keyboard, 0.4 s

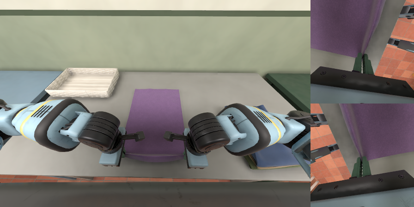R 122 439 104, 0 100 -1, 3 1 100, 4. L -130 440 112, 0 100 1, -3 1 -100, 6. Base. Head 0 50. Camera 481, 0 77 64, 100 0 0

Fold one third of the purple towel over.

R> d1 r29 w24 k3 x3 L> d2 r30 w23 k3
